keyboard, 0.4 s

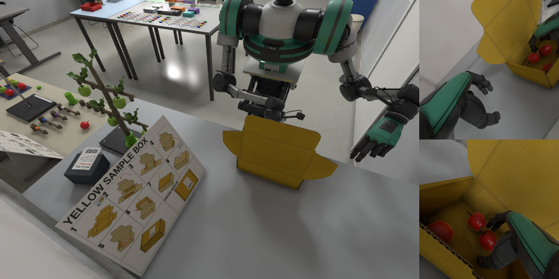R 205 686 484, -5 98 -17, -27 -17 -95, 64, tips 15 7 124, 24 86 125, 6 86 125, -10 39 63, -22 40 58. L 477 569 407, -16 98 -14, 74 21 64, 47, tips 15 -16 124, 24 -78 125, 6 -78 125, -9 -40 66, -21 -39 60. Base. Camera 1497, -5 75 66, 100 6 0

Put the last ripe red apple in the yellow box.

R> a12 r77 w15 x1 ring 0 1 2 little 0 0 1
